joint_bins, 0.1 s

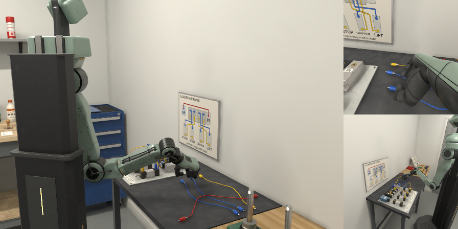R joints 78 6 108 33 -82 -1, 339 -448 39, 43 23 -88, 48 -88 0, 13, tips 23 34 129, 23 79 131, 8 53 89, -13 49 79. Torso joints 668. Base. Camera -1187 -768 651, 95 24 -19, 25 -97 0

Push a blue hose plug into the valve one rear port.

129 129 123 132 127 120 29 128 128 128 128 128 128 128 128 128 128 128 128 128 128 128 128
